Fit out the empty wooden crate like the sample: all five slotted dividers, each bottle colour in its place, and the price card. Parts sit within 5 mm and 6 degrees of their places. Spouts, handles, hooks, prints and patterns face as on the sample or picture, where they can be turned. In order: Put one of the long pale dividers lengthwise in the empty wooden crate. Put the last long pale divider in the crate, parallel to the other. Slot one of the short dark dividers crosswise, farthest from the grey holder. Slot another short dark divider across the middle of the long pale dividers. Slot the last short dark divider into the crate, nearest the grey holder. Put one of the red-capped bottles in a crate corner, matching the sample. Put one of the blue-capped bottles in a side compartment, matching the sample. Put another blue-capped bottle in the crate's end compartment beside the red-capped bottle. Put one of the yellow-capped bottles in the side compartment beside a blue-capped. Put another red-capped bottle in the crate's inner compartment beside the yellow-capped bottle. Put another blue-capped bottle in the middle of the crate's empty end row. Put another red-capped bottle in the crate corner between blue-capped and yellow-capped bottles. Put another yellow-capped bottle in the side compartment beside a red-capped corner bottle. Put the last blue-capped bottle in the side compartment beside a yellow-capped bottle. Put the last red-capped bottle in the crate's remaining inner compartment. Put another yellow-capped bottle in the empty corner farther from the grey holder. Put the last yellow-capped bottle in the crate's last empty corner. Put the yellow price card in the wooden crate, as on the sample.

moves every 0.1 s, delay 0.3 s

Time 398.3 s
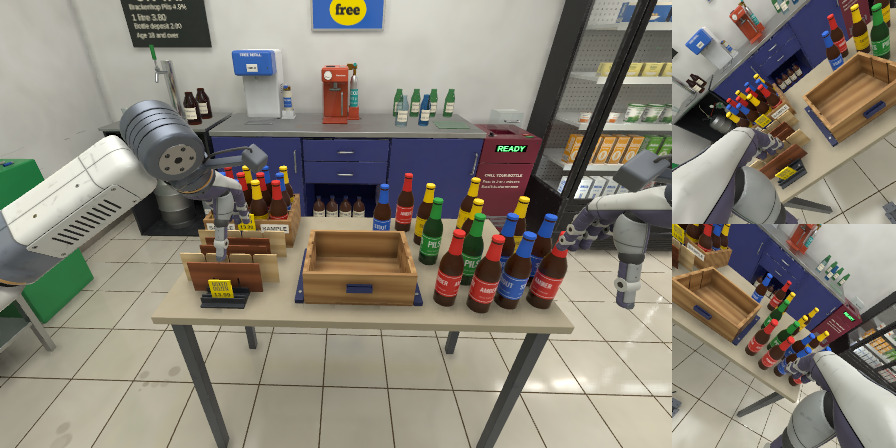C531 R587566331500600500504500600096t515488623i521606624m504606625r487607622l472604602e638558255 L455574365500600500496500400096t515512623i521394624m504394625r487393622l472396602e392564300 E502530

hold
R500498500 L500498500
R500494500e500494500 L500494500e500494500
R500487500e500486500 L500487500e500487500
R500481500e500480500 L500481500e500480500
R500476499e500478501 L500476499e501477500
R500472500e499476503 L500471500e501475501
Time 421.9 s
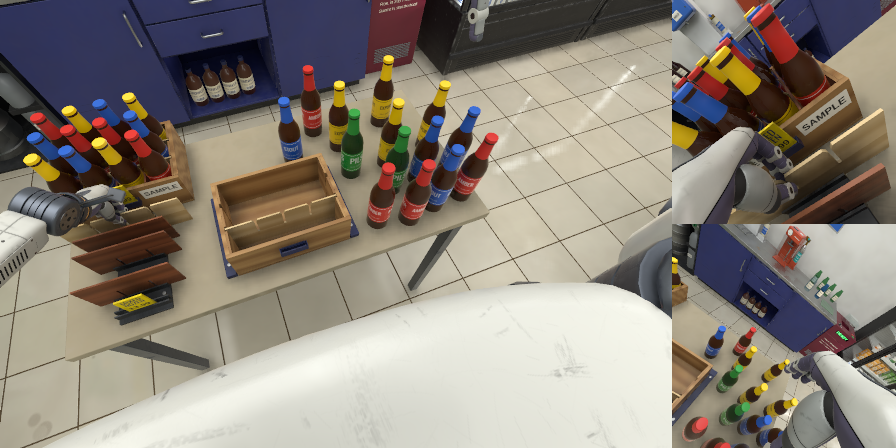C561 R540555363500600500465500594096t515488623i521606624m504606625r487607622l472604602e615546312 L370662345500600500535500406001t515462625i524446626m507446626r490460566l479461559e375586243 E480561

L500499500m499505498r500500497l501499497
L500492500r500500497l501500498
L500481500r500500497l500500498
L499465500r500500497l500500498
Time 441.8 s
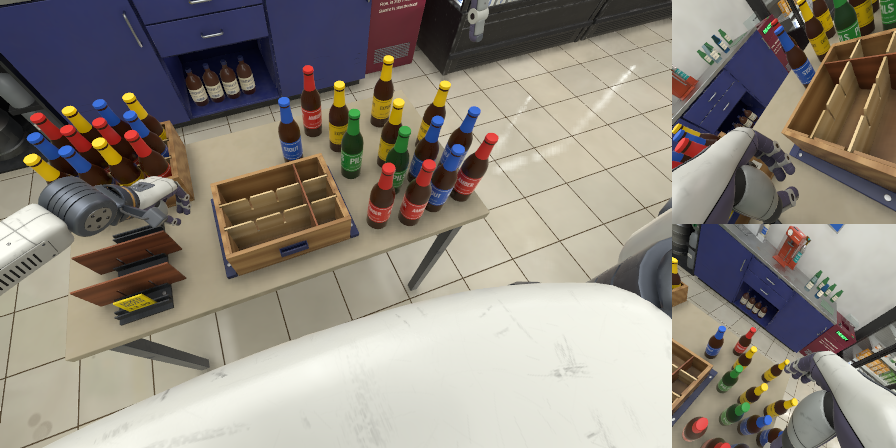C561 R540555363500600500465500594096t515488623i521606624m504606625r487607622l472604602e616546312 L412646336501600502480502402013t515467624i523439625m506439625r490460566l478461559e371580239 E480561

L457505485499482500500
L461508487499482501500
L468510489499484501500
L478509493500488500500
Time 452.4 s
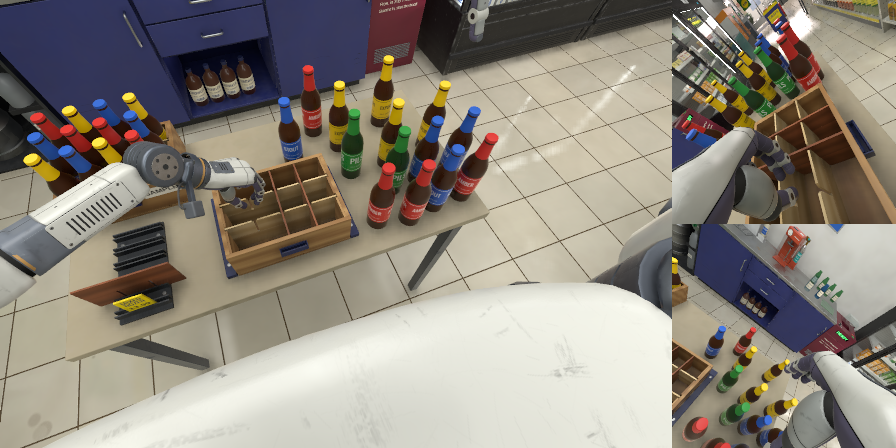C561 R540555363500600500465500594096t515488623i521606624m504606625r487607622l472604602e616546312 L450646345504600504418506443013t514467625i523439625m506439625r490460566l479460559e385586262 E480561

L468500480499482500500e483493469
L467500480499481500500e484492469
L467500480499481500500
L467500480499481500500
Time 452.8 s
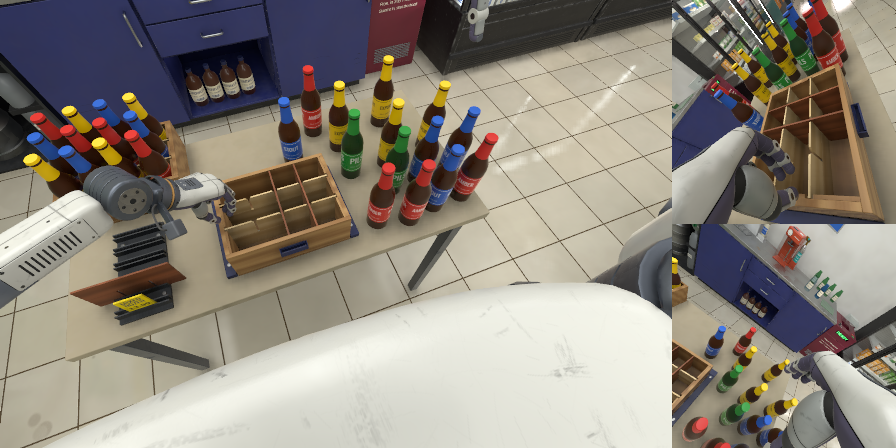C561 R540555363500600500465500594096t515488623i521606624m504606625r487607622l472604602e616546312 L436646336503600504437505423013t514467625i523439625m506439625r490460566l479460559e376584248 E480561

L468500480499481500500
L468501480498482500500
L467500480498482500500
L467500480499481501500
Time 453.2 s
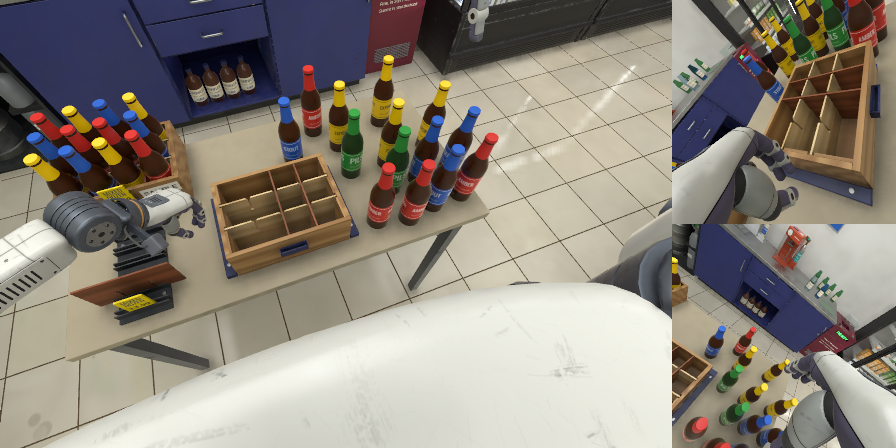C561 R540555363500600500465500594096t515488623i521606624m504606625r487607622l472604602e616546312 L422646328502600504460504408013t514467625i523439625m506439625r490460566l479460559e370582235 E480561

L467501480499481501500
L466502479499481500500
L465503479499481500500
L467506480499482500500
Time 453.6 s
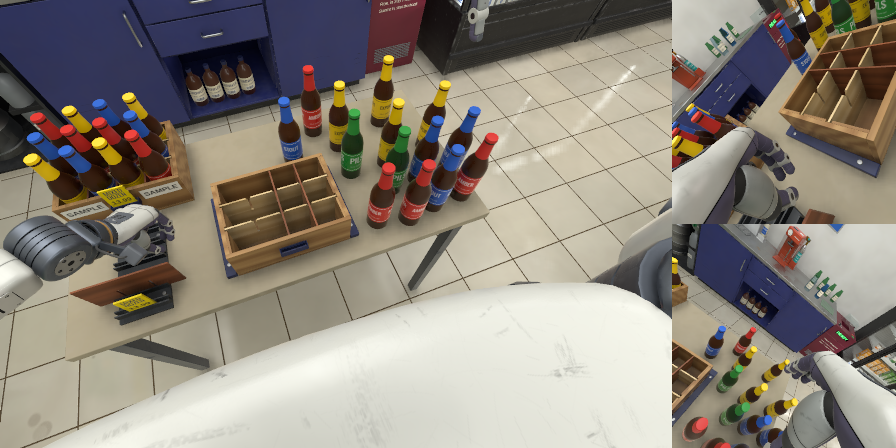C561 R540555363500600500465500594096t515488623i521606624m504606625r487607622l472604602e616546312 L408646319501600502486502401013t514467625i523439625m506439625r490460566l479460559e367579222 E480561

L470508482499482501500
L477509485499484501500
L483509489499487500500
L488508493499491500500
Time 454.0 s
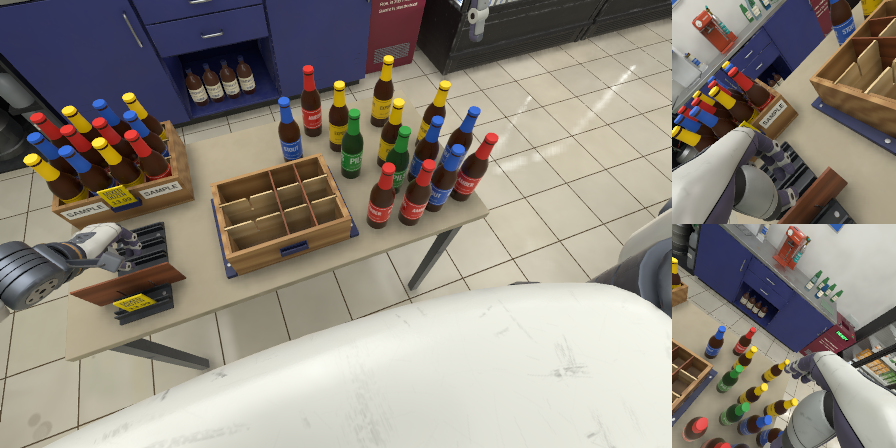C561 R540555363500600500465500594096t515488623i521606624m504606625r487607622l472604602e616546312 L393647311501600501514501401013t514467625i523439625m506439625r490460566l479460559e366575212 E480561

L493505497500495500500
hold
hold
L500500500
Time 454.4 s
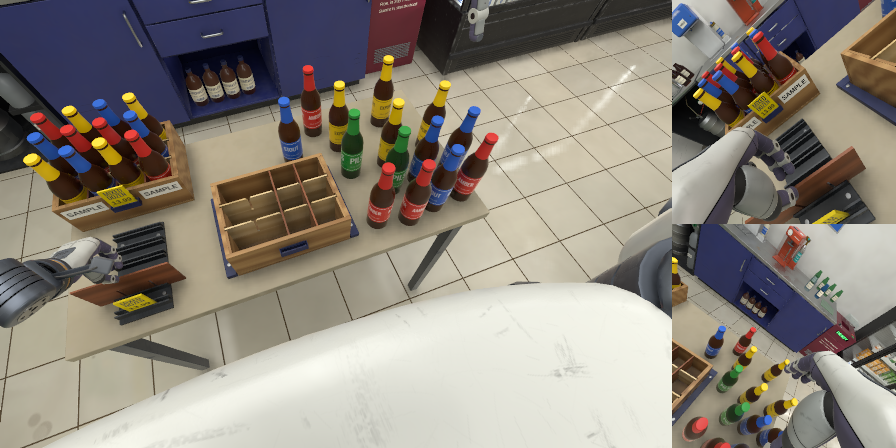C561 R540555363500600500465500594096t515488623i521606624m504606625r487607622l472604602e616546312 L385651305500600500534500406013t514467625i523439625m506439625r490460566l479460559e366575208 E480561

hold
L500501500
L500505500
L500510500e501502504
L500516500
L500518500t501494500i501503501m500505500
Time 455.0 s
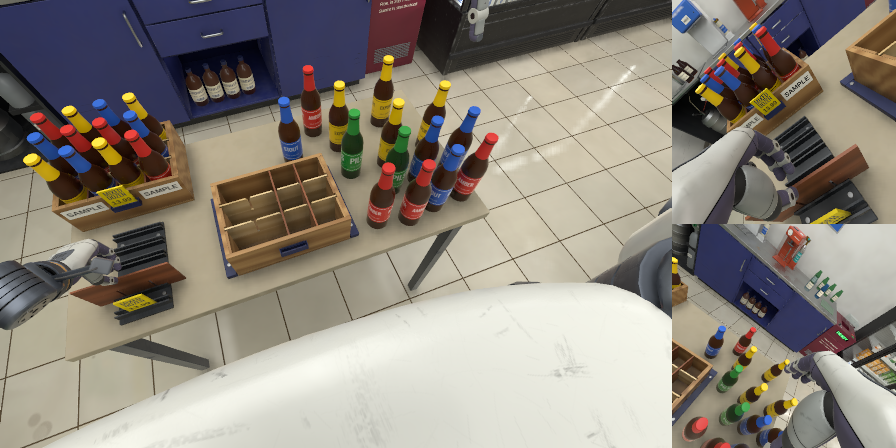C561 R540555363500600500465500594096t515488623i521606624m504606625r487607622l472604602e616546312 L385652305500600500534500406013t514467625i523439625m506439625r490460566l479460559e366575208 E480561

L501518499
L500514500t500494500i500504500m500505500
L500509500t500494500i500507500m500505500
L500506500m500505500
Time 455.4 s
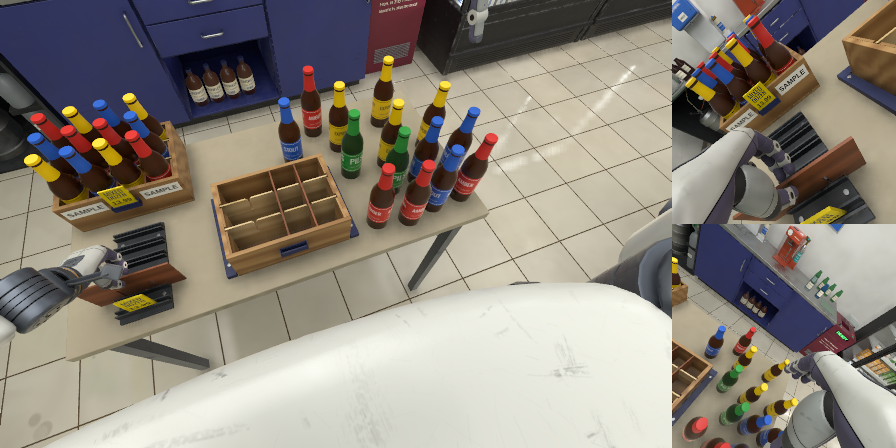C561 R540555363500600500465500594096t515488623i521606624m504606625r487607622l472604602e616546311 L385659305500600500534500406009t515464625i524440626m506441625r490460566l479460559e366577210 E480561

Lt500499500i500506500m500500499
Lt501492497i499503498m500502498
Lt502485494i498504497m499505497r500500497l500500498
Lt502480492i498506496m499507497
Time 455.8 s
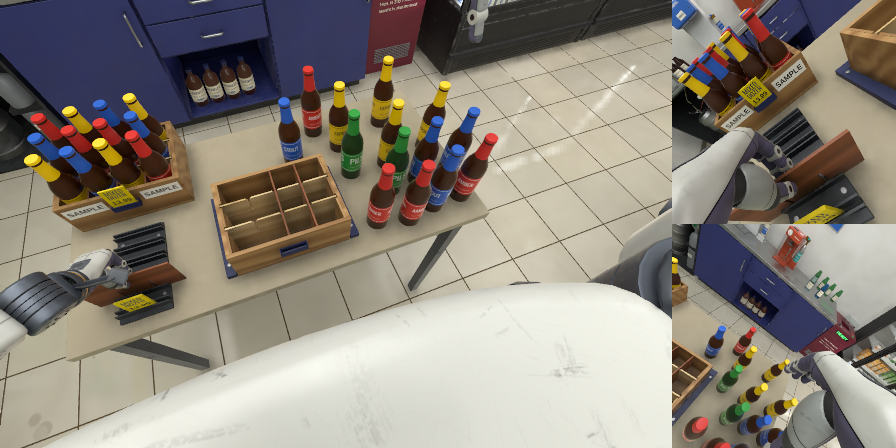C561 R540555363500600500465500594096t515488623i521606624m504606625r487607622l472604602e616546312 L385662305500600500534500406001t515461626i525445626m506446626r490460566l479460559e367580210 E480561

L500499500t502482493i498508497m499508497r500500497l501500497
L500492500t502484494i498509497r500500497
L500482500r500500497l501499498
L500467501m500508496r500500497l500500498
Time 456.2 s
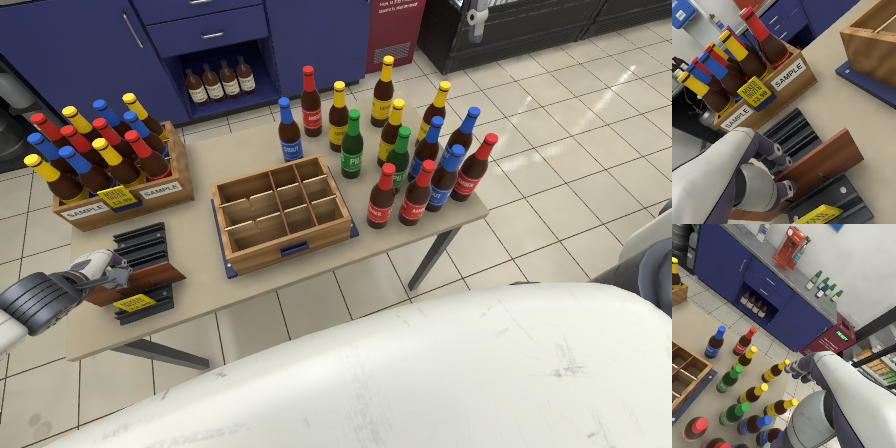C561 R540555363500600500465500594096t515488623i521606624m504606625r487607622l472604602e616546311 L385663305500600500534500406000t515459624i524444625m506445625r490460563l479460557e367580210 E480561

L500456500
L501448501r500499497l500500498
L504448502
L510457506500504500500
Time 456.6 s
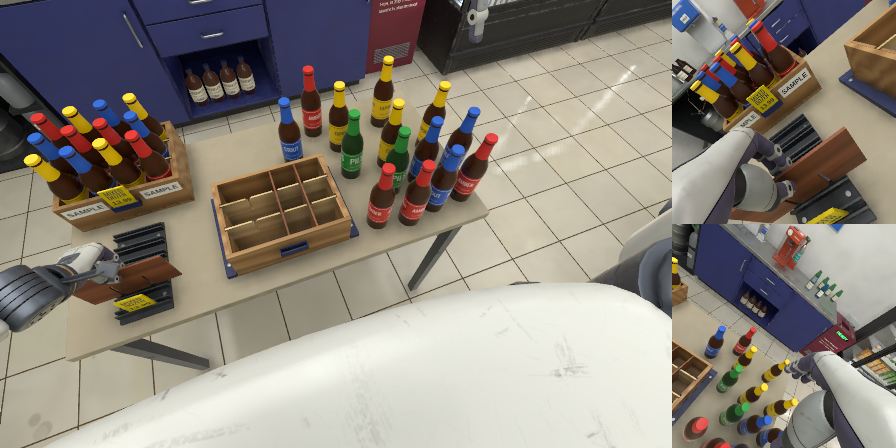C561 R540555363500600500465500594096t515488623i521606624m504606625r487607622l472604602e616546311 L385653305500600500534500406000t515459624i524445626m506445625r490460560l479460554e366576209 E480561

L515469510500509500500r500499498l500499498
L519482513500514500500
L521490516501517500500
L524496517501519499500r499499499l500499499
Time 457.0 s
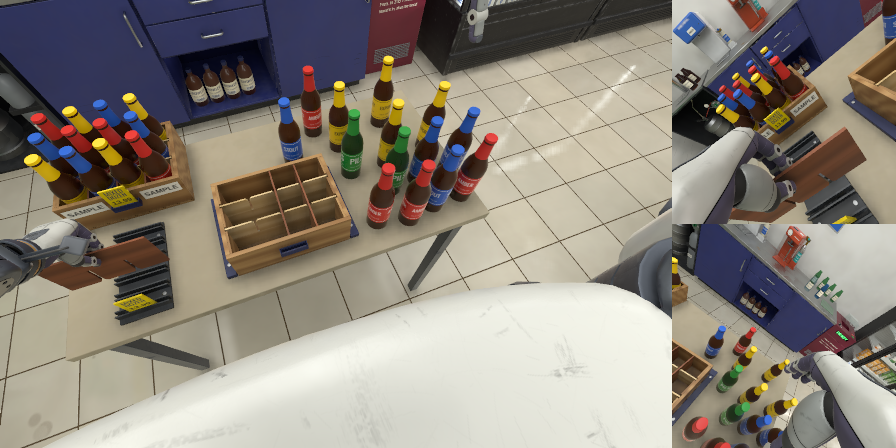C561 R540555363500600500465500594096t515488623i521606624m504606625r487607622l472604602e616546312 L388633307500600501531501405000t515459624i524445626m507445625r490459558l479460553e364568207 E480561

L526499517501519499500e501506519
L527500518501519499500
L527500518501519500500
L527500518501518500500
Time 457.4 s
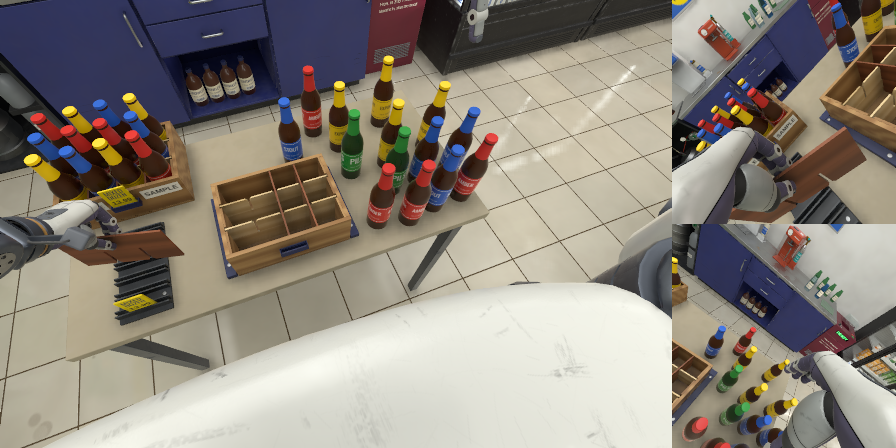C561 R540555363500600500465500594096t515488623i521606624m504606625r487607622l472604602e616546312 L397629313501600501506501400000t515459624i524445626m507445625r490458556l478458551e364570212 E480561

L527500518501518499500
L527500518501519499500
L527500518501519499500
L527499518501519500500
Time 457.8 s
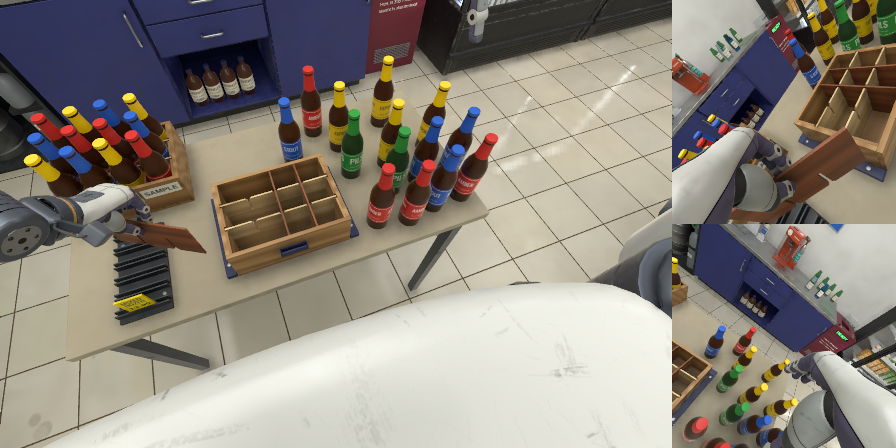C561 R540555363500600500465500594096t515488623i521606624m504606625r487607622l472604602e616546312 L409629321501600502479502402000t515459624i524445626m507445625r490458556l478458551e365574222 E480561

L526500518501518500500
L527500518501519500500
L527500518501519499500
L527500518501518499500
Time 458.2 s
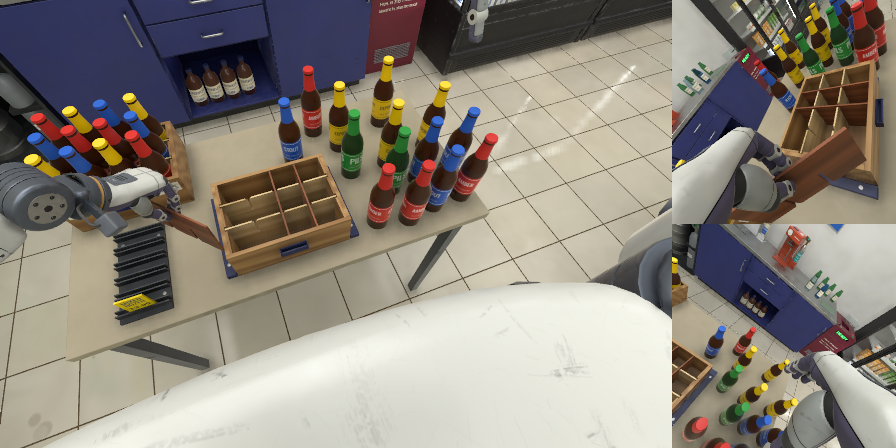C561 R540555363500600500465500594096t515488623i521606624m504606625r487607622l472604602e616546312 L420629329503600503453504412000t515459624i524445626m507445625r490458556l478458551e368577233 E480561

L527500518501518500500
L527500518501519500500
L527500519501519499500
L528500520501519499500e521502534
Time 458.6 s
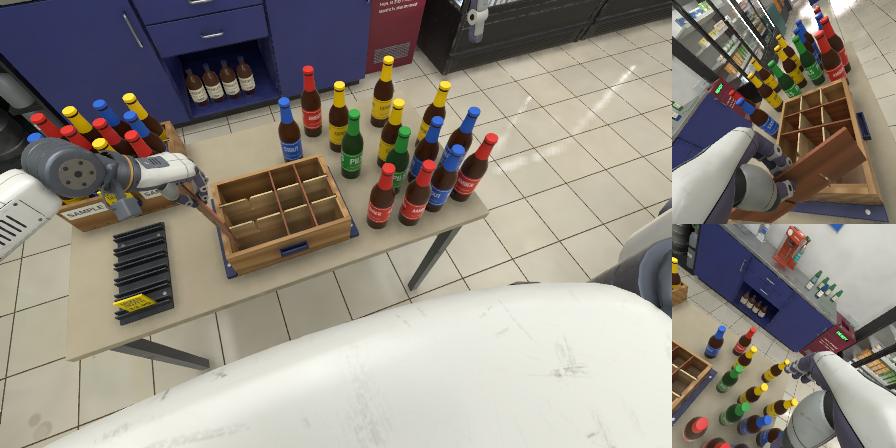C561 R540555363500600500465500594096t515488623i521606624m504606625r487607622l472604602e616546312 L433629337504600503428505431000t515459624i524445626m507445625r490458556l478458551e374581249 E480561

L529502519501518500500
L523504515501515500500
L515506509501512500500
L508506505501508500500
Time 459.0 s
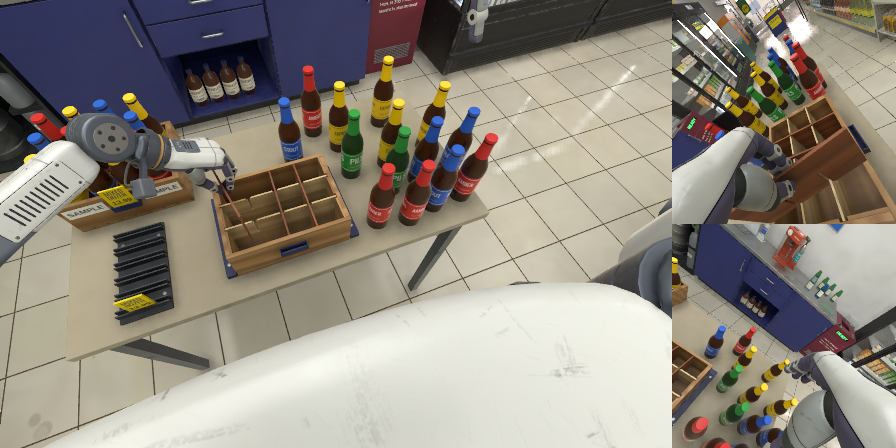C561 R540555363500600500465500594096t515488623i521606624m504606625r487607622l472604602e616546312 L445630346506600503412506453000t515459624i524445626m507445625r490458556l478458551e383582263 E480561

L504507503
hold
L500502501
hold
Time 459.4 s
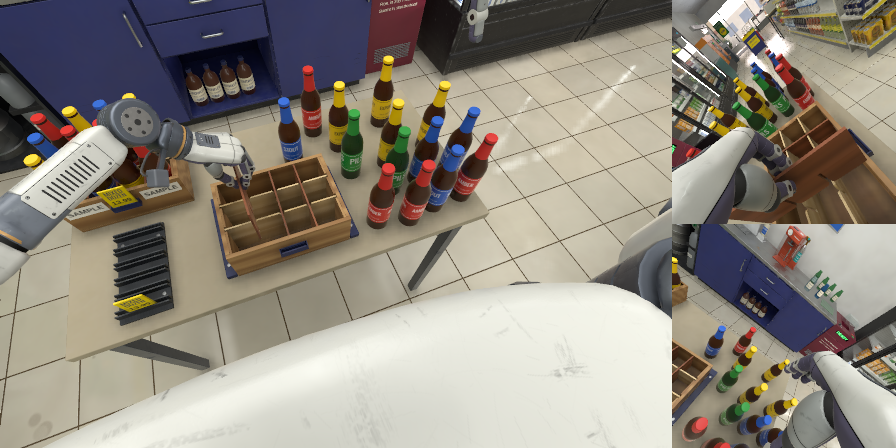C561 R540555363500600500465500594096t515488623i521606624m504606625r487607622l472604602e616546311 L450632348506600503407507464000t515459624i524445626m507445625r490458556l478458551e388584267 E480561

hold
L498504500498501500500
L496508501496503500500
L497509501
L499507501
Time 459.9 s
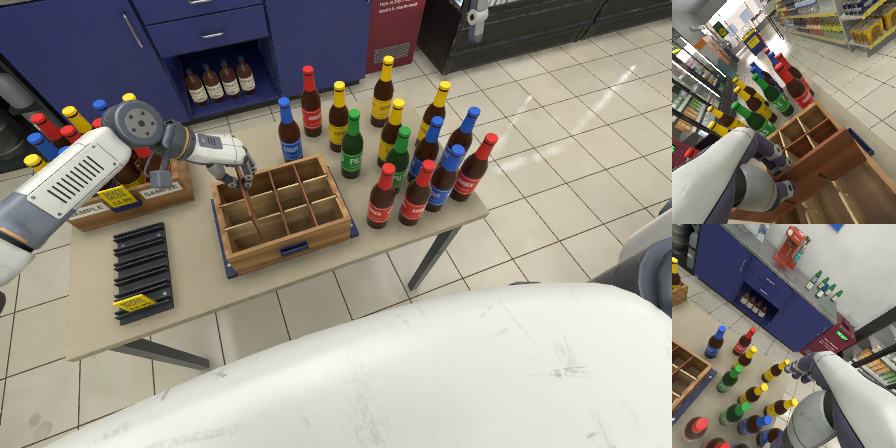C561 R540555363500600500465500594096t515488623i521606624m504606625r487607622l472604602e616546311 L450633349506600503407507464000t515459624i524445626m507445625r490458556l478458551e389584268 E480561

L500506500
L500504501
L499504502
L499504502
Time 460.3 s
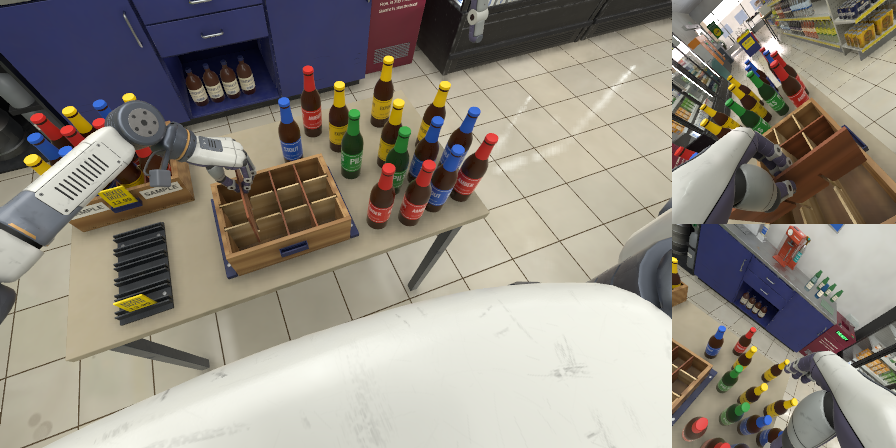C561 R540555363500600500465500594096t515488623i521606624m504606625r487607622l472604602e616546311 L449637349506600499406506466000t515459624i524445626m507445625r490458556l478458551e391586269 E480561

L500504501
L501505499502500501500
L501507496504500502500
L501508494504500502500
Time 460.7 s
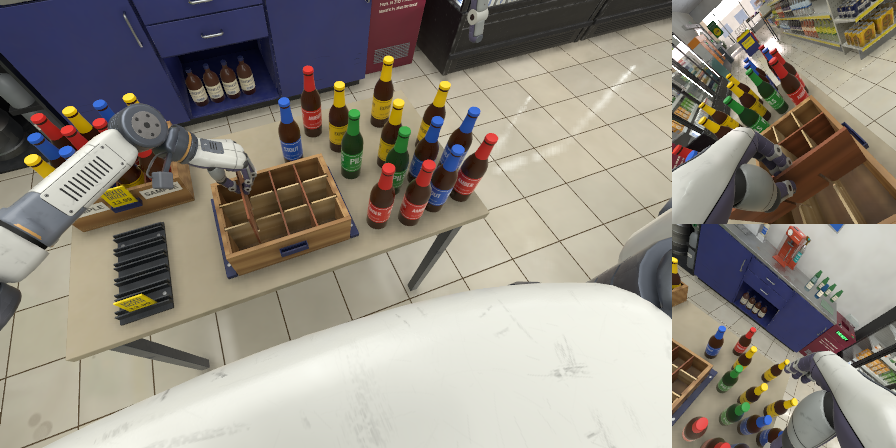C561 R540555363500600500465500594096t515488623i521606624m504606625r487607622l472604602e616546312 L448638349506600499406506466000t515459624i524445626m507445625r490458556l478458551e392586270 E480561

L501505496
L501502499501500500500
hold
hold
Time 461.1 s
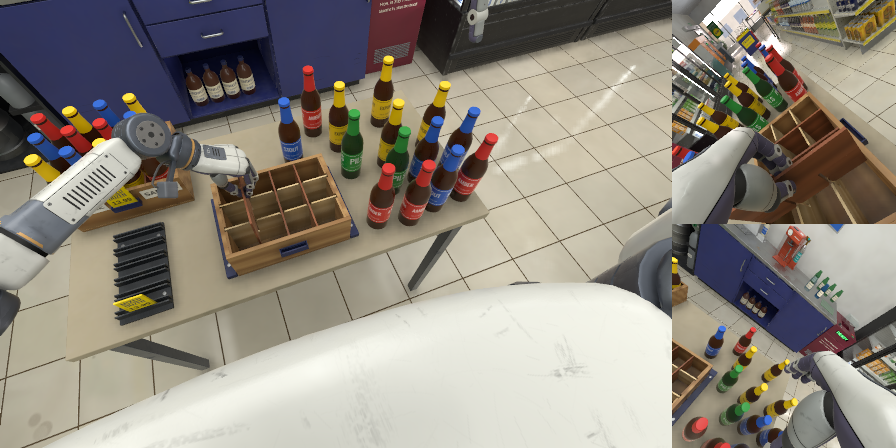C561 R540555363500600500465500594096t515488623i521606624m504606625r487607622l472604602e616546312 L449641348504600503406505466000t515459624i524445626m507445625r490458556l478458551e391587268 E480561

L500507500
L500515500
L501519499500500501500
L501519500
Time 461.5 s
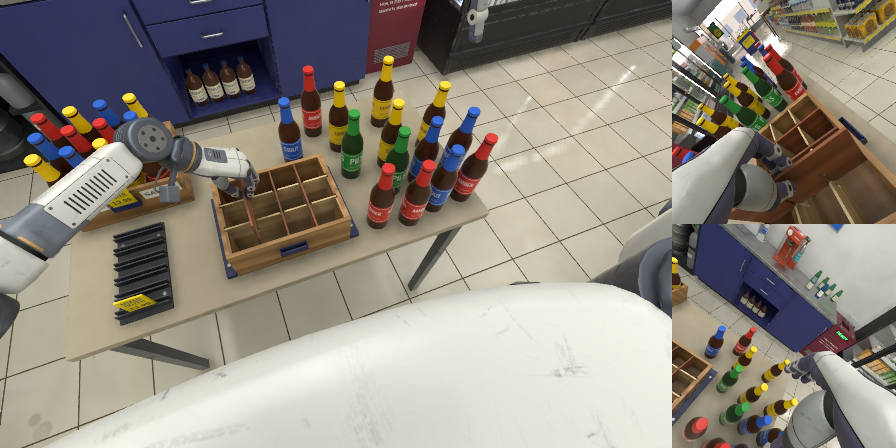C561 R540555363500600500465500594096t515488623i521606624m504606625r487607622l472604602e616546311 L449642348504600504406505467000t515459624i524445626m507445625r490458556l478458551e391588267 E480561

L500520500e504505500
L500521500
L500523500
L500525500
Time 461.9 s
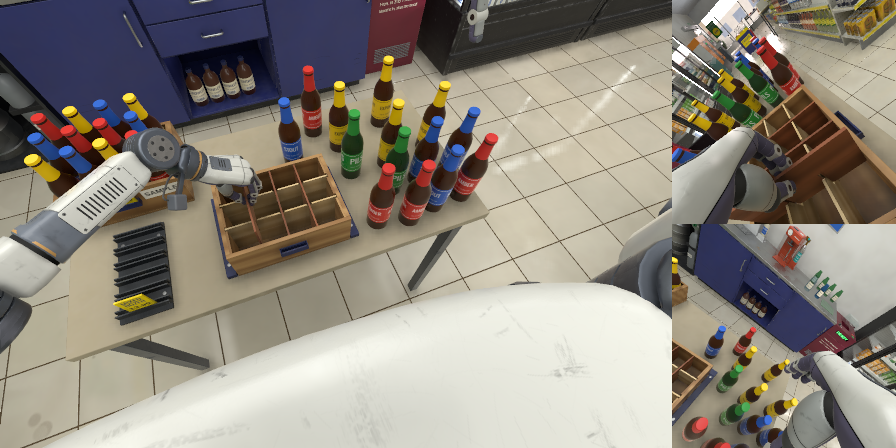C561 R540555363500600500465500594096t515488623i521606624m504606625r487607622l472604602e616546312 L449649348503600504406505466000t515459624i524445626m507445625r490458556l478458551e393591267 E480561

L500521500
L500515500t502488496i499506498m499506498r500499500
L500508500t501496499i500502499m500502499
L500503500t500501500i500499500m500499500r500501500
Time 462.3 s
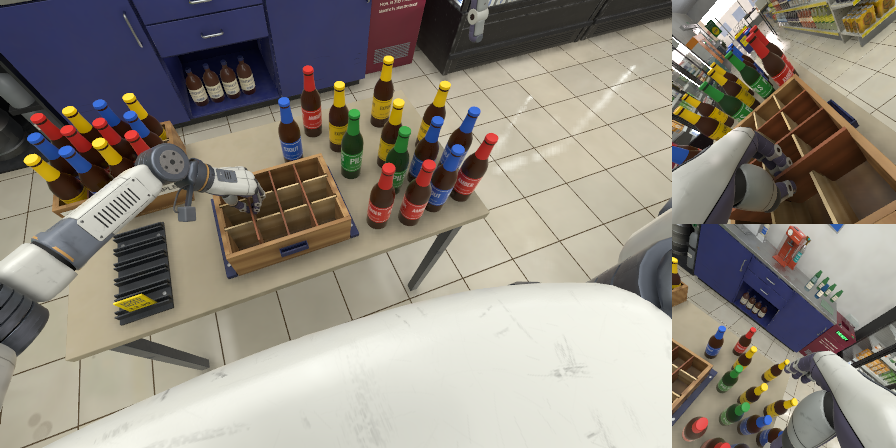C561 R540555363500600500465500594096t515488623i521606624m504606625r487607622l472604602e616546312 L449660348503600504406505466000t515459624i524445626m507445625r490458556l478458551e396595267 E480561

Lt500503500i500497500m500497500r500501500
Lt500505500i500495500m500495500
Lt500506500i499495500m500495500r500501504l500502504
Lt500504500i499498500m500498500l500501503
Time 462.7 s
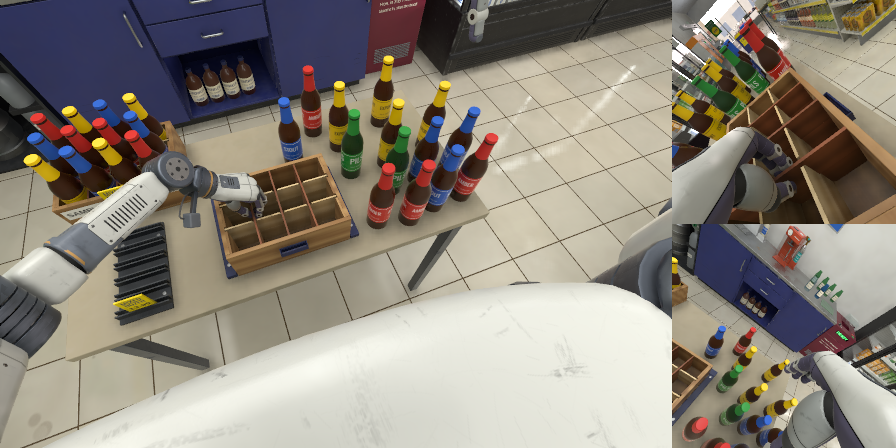C561 R540555363500600500465500594096t515488623i521606624m504606625r487607622l472604602e616546312 L449663348504600504406505466001t515460625i524444626m507445626r490457556l478458551e397596267 E480561

Lr500501507l501502506
Rr500499500 Li500501500l501501503
Ri501500500m501500500r500480501l501492504 Lt500499500m500501500r500501503l500500502
Ri502500500m502500500r501448487l503463506 Lr500500502l500500502
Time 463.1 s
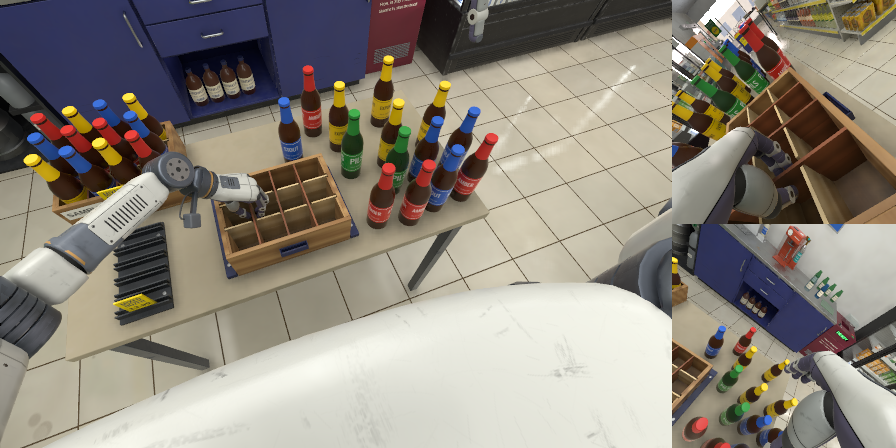C561 R540555363500600500465500594096t515488623i521606624m504606625r487607622l472604602e616546311 L449663348503600504406505466012t515466625i523439626m507440626r490459559l478460554e397596267 E480561

Rr502437457l507439486 Lr500500502
Ri502500500r502458447l506446460 Lr500500502
Rr502486460l505473455 Ll501500501
Rr501499487l501496473 Lr500500501l501500501
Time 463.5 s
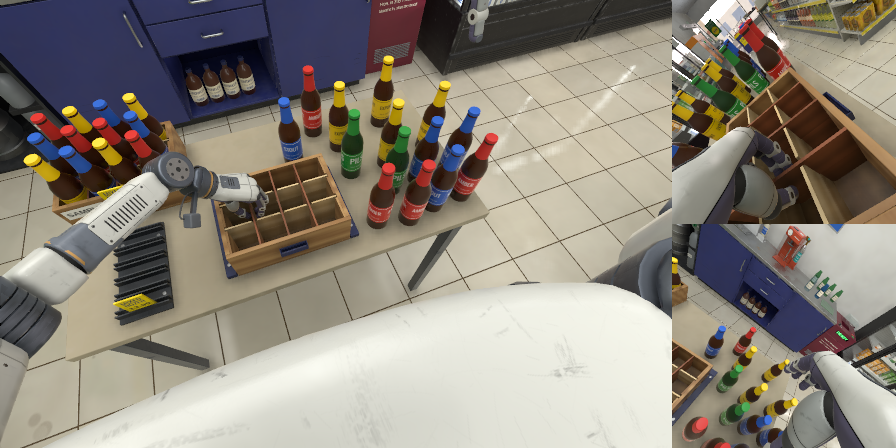C561 R540555363500600500465500594096t515488623i522605624m505606625r488582622l473592608e616546312 L449663348503600504406505466011t515466625i523440626m507441626r490460564l478460557e397596267 E480561

Rr500500498l500500491
Rt500505501i500493501m500494500r500500497l500501495 L500499500t500501500l500500501
Rt500512501i500485501m500488500 L500492500
Rt500513501i500486501m500488500 L500482500i500499500m500499500
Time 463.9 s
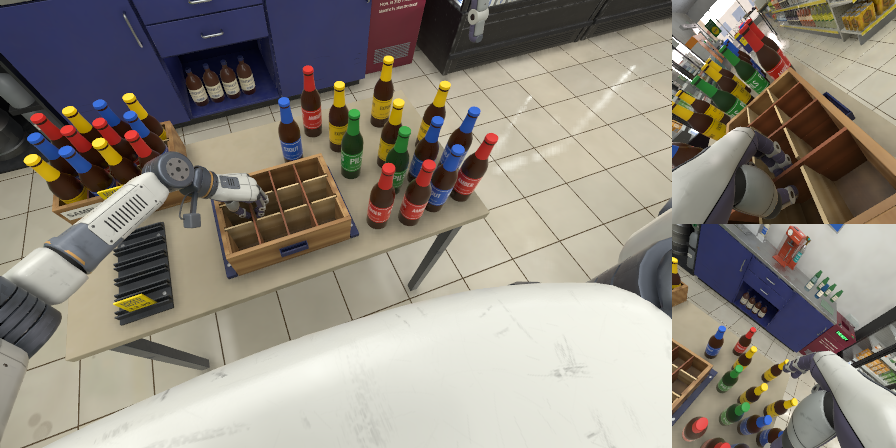C561 R540555363500600500465500594096t515488623i524605624m506606625r490540569l479539564e616546312 L449663348503600504406505466010t515465625i523440626m507441625r490460566l479461559e397596267 E480561

Rt500513500i500489500m500488500 L499466500
Rt500512500i500489500m500488500 L498454499t500501500m500498500e482479500
Rt500513500i500489500m500488500 L492451496500497500500
Rt500513500i500489500m501488500 L486458491499494500500
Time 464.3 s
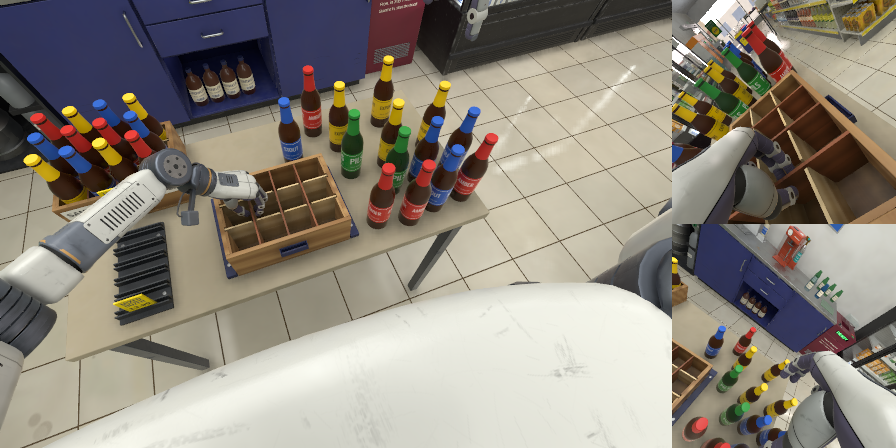C561 R540555363500600500465500594077t515500624i524591626m506594625r490540566l479539560e616546311 L449657348503600504406505466011t515466625i523440626m507440625r490460566l479461559e394593267 E480561

Ri500495500m501493500 L481469488499488499500
Rt500503500i500496500m500495500 L477478487499483499500
Rt500502500m500496500 L473485485499481500500
Rt500506499i499494499m500496499r500500499l500500499 L470487483499481500500
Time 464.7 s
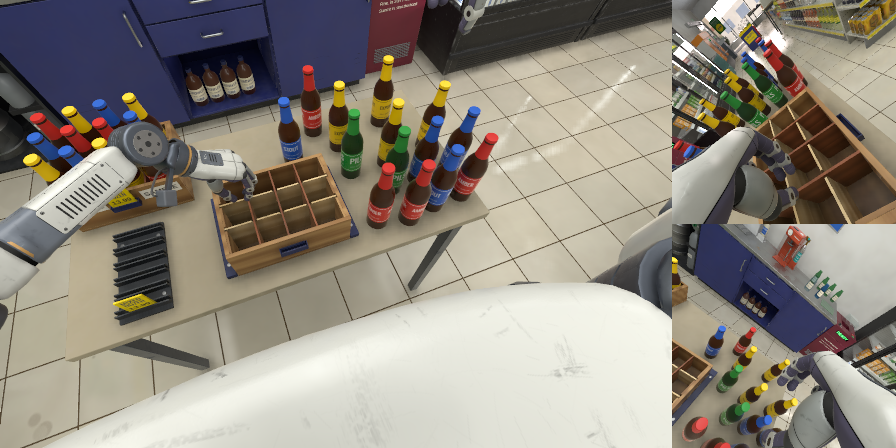C561 R540555363500600500465500594052t515513624i524579626m506581625r490540566l479539560e615546312 L446640346503600504407504462013t515467625i524439626m507439626r490460566l479461559e387586265 E480561

Rt500502500i500499500m500498500r499500500l500499500 L469488482499481500500
Rr500500501 L469489483499481500500
Rr500500501 L469488483499480500500e482486469
Rt500499500i500501500 L469488483499480500500e483485468
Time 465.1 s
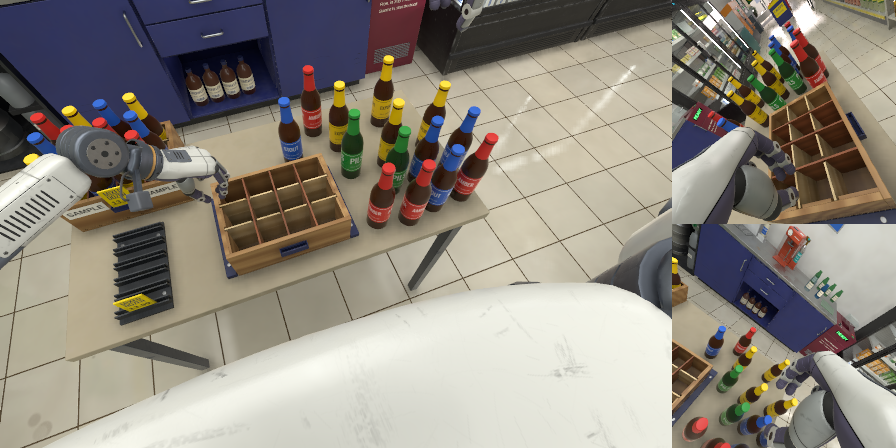C561 R540555363500600500465500594041t515519624i524574626m506575625r490540566l479539559e616546312 L435632340502600504420504440013t515467625i524439626m507439626r490460566l479461559e377582253 E480561

L469489482499481500500e486486469
L469489482499481500500e488487469
L469489483500481500500
L468488483500480500500
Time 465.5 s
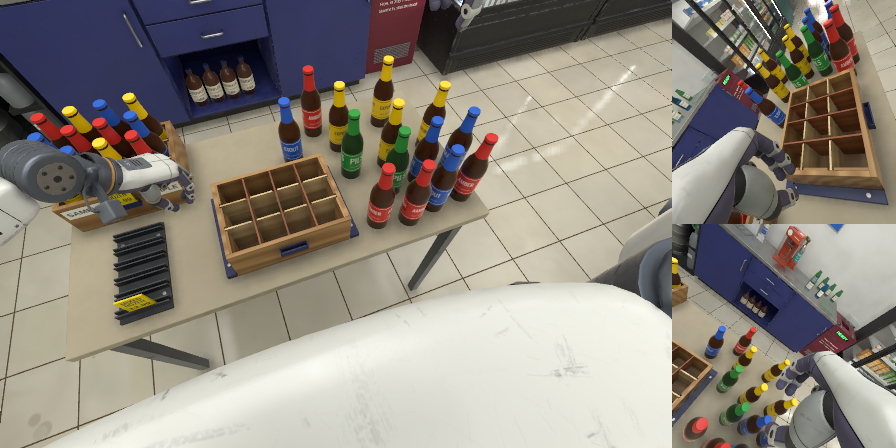C561 R540555363500600500465500594040t515519624i524574626m506575625r490540566l478539560e616546312 L422627333501600504441504419013t515467625i524439626m507439626r490460566l479461559e369577239 E480561

L468488483499480500500
L469488482499481499500
L470489483499481499500
L469489483499481500500
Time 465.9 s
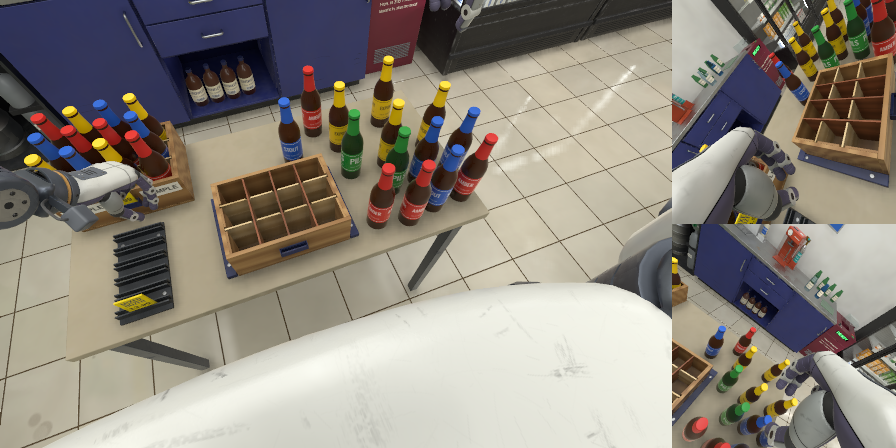C561 R540555363500600500465500594040t515519624i524575626m506575625r490540566l478539560e616546311 L408623325500600504466504406013t515467625i524439626m507439626r490460566l479461559e365571226 E480561

L468488483499480500500
L469488482499480500500
L469488482499481500500
L469489483499481500500
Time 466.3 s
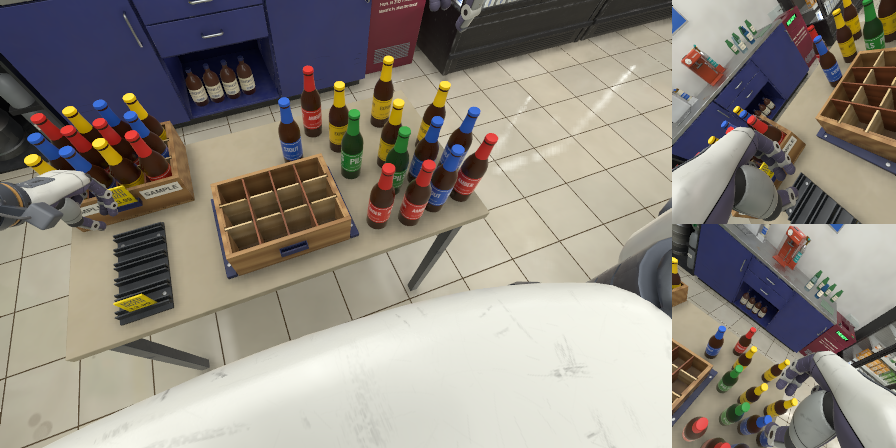C561 R540555363500600500465500594040t515519624i524575626m506575625r490540566l478539560e616546311 L393617317500600502498502400013t515467625i524439626m507439626r490460566l479461559e362564213 E480561

L469489483499481500500
L470489483499481500500
L473490485499484500500
L477491488499486500500
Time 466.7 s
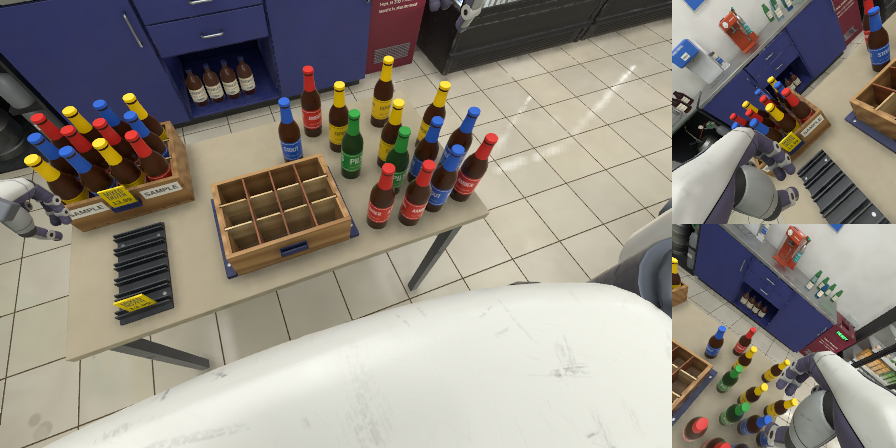C561 R540555363500600500465500594040t515519624i524575626m506575625r490540566l478539560e616546312 L382613310500600502523501403013t515467625i524439626m507439626r490460566l479461559e362560206 E480561

L484494492499490500500
L490497495499494501500
L496498498
L499499499500499500500
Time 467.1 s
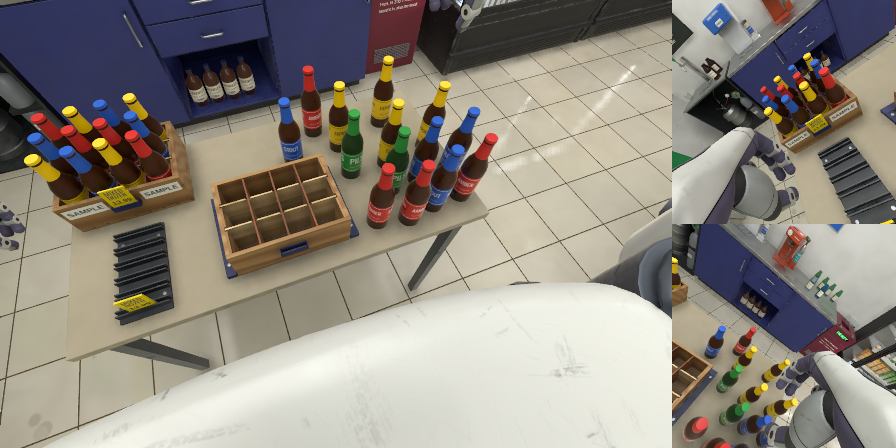C561 R540555363500600500465500594040t515519624i524575626m506575625r490540566l478539560e616546312 L370608304500600501545500411013t515467625i524439626m507439626r490460566l479461559e363555201 E480561

hold
hold
hold
R499501500500500501500
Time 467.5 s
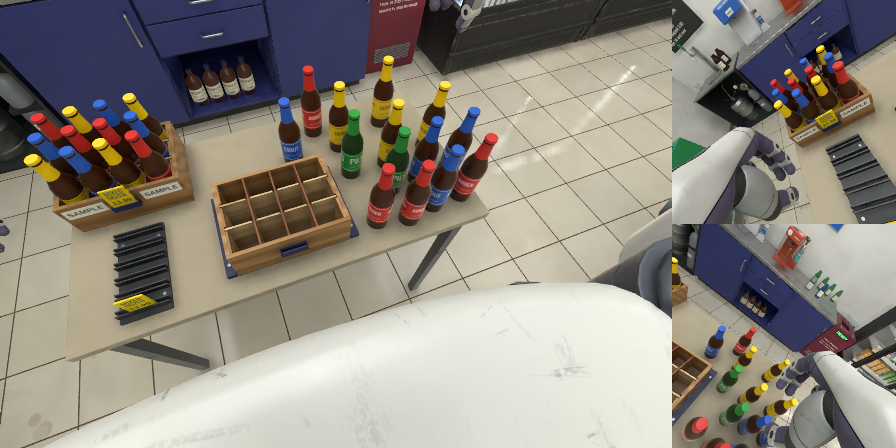C561 R540555363500600500465500594040t515519624i524575626m506575625r490540566l478539560e616546311 L368607303500600500551500414013t515467625i524439626m507439626r490460566l479461559e363554199 E480561

R496502498498500503500
R492504496496501506500
R487506493495502509500
R482508490493503511500
R478509487490503514500e503502498
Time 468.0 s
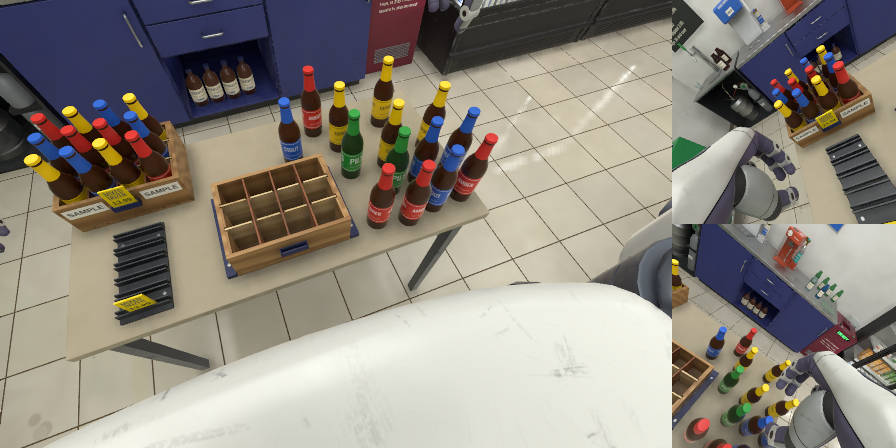C561 R539555363498600499465500594040t515519624i524575626m506575625r490540566l478539560e616547311 L368607303500600500551500414013t515467625i524439626m507439626r490460566l479461559e363554199 E480561

R475509485487504518500e504501496
R472508482483506521500e505502495
R470507478479508523500e506503494
R469505476476510524500e505502494
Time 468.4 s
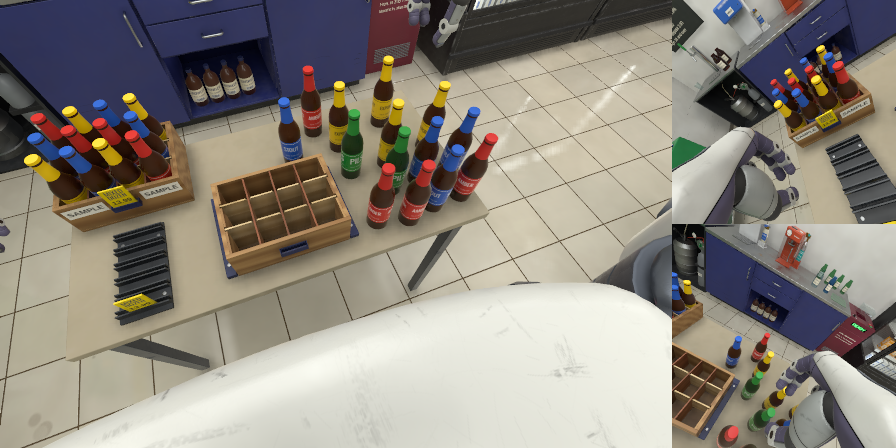C561 R530559357479597487469506595040t515519624i524575626m506575625r490540566l478539560e617548310 L368607303500600500551500414013t515467625i524439626m507439626r490460566l479461559e363554199 E480561

R469502475472512525500e506503493
R469497475468514526500e506503493
R471493477462517527500e505503493
R474489481458518527500e506503492
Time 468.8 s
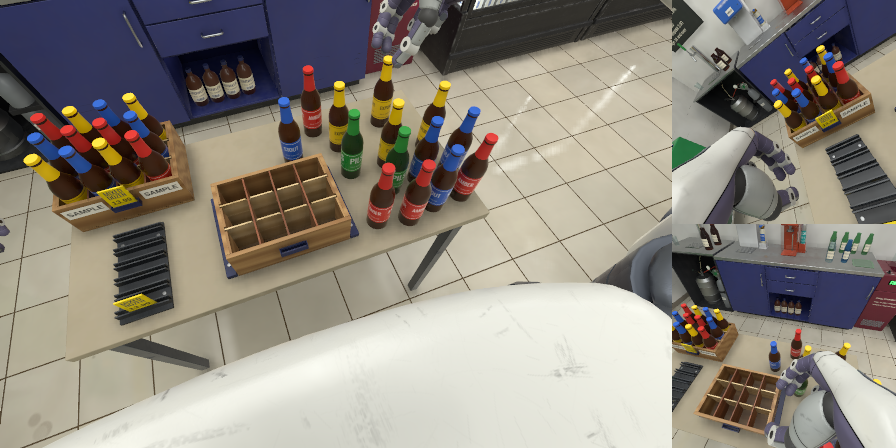C561 R517560348450580467475523594040t515519624i524575626m506575625r490540566l478539560e618548309 L368607303500600500551500414013t515467625i524439626m507439626r490460566l479461559e363554199 E480561

R478486486453520527500e506503491
R482485492448522526500e506504491
R487486500445523525500e506502491
R493489510441524524500e507501490
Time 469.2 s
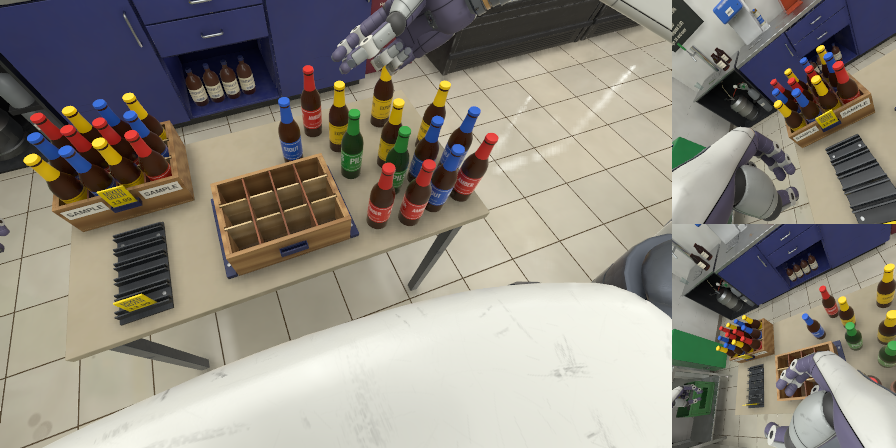C561 R502555338415523453479566572040t515519624i524575626m506575625r490540566l478539560e621550305 L368607303500600500551500414013t515467625i524439626m507439626r490460566l479461559e363554199 E480561

R498493518438525524500
R504498526435526524500
R509503533434526525500
R514509541432527527500
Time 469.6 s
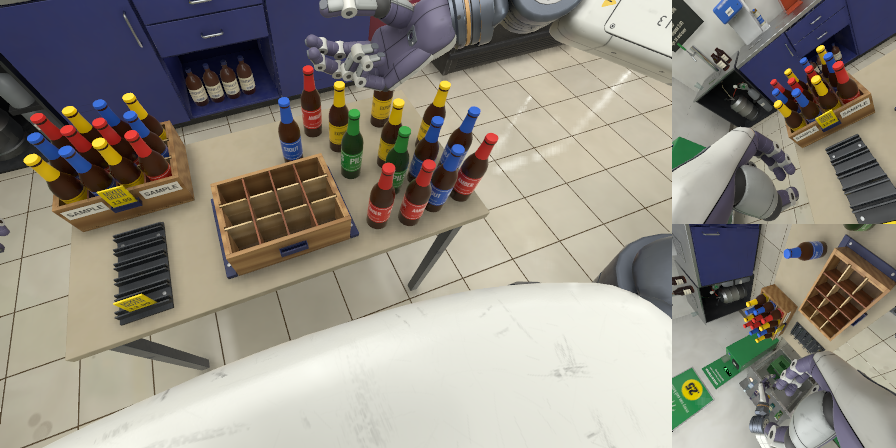C561 R497548339406469485466592520040t515519624i524575626m506575625r490540566l478539560e623551302 L368607303500600500551500414013t515467625i524439626m507439626r490460566l479461559e363554199 E480561

R517514543436527527500
R518518543440527527500
R519522539444527526500
R520530534445527524500
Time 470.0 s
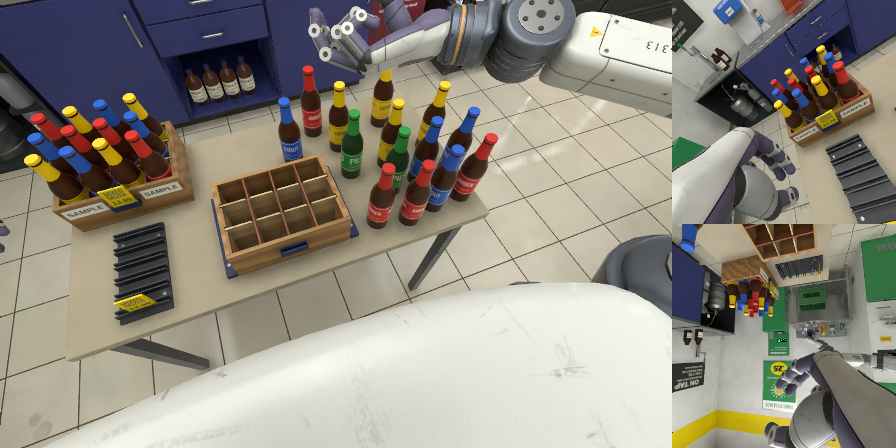C561 R501548356430459559431560460040t515519624i524575626m506575625r490540566l478539560e624552299 L368607303500600500551500414013t515467625i524439626m507439626r490460566l479461559e363554200 E480561

R520536525449526522500
R520541516451526520500
R518543507454525518500
R516543499457525516500
